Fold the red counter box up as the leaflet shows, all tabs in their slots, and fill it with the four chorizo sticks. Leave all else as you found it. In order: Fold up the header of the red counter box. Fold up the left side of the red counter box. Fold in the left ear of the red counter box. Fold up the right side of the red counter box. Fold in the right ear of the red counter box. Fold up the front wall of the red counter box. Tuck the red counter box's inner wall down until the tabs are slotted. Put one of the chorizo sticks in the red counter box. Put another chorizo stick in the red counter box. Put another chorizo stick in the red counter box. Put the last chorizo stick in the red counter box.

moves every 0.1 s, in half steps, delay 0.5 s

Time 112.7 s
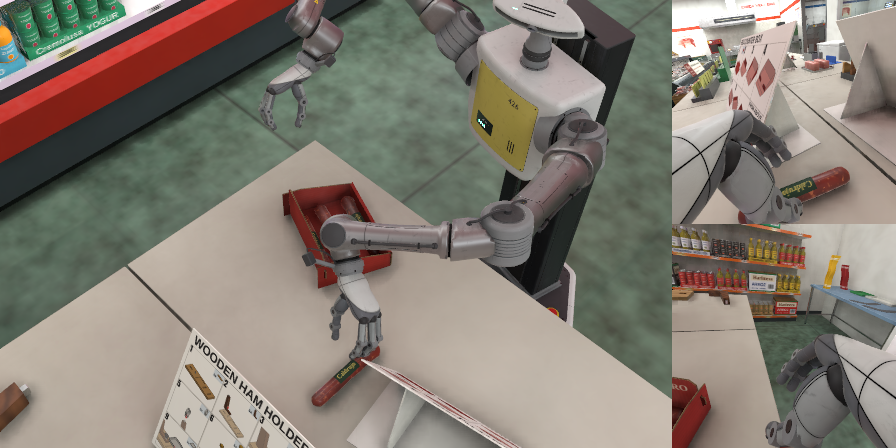C549 R467835621502588452402491481047t514520634i525582635m506582635r488583631e514767730 L503853468475588461431512571048t513481634i525418636m507417635r489417632e582795497

hold
hold
L502500502
hold
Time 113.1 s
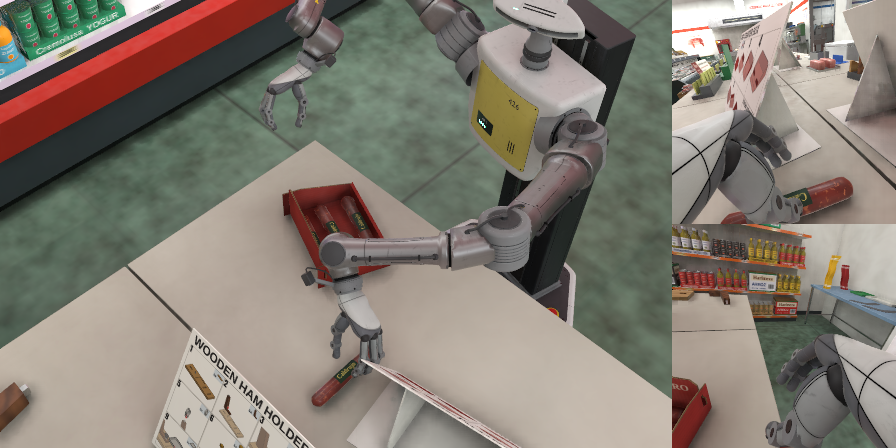C549 R467835621502588452402491481047t514520634i525582635m506582635r488583631e514767730 L504857462475588459429512569048t513481634i525418636m507417635r489417632e582797497

hold
L500522502500502502500
L498544502
L498548500
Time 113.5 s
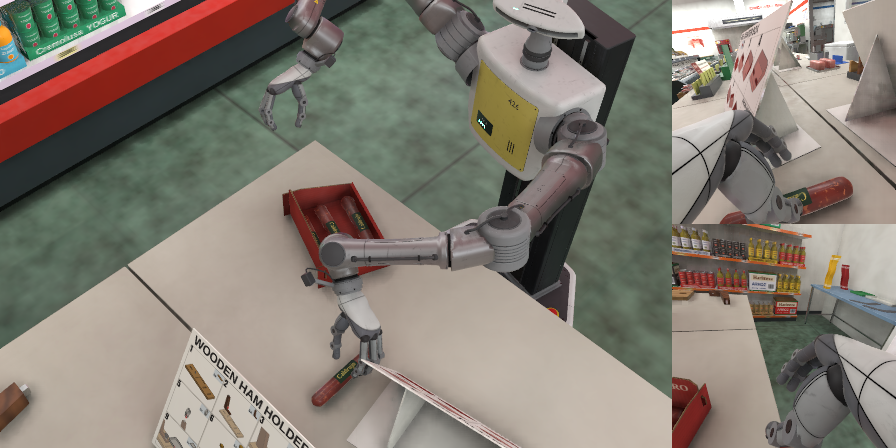C549 R467835621502588452402492481047t514520634i525582635m506582635r488583631e514767730 L504857462475588459429513569048t513481634i525418636m507417635r489417632e582797497

L500542500
L504530500
L504516502
hold
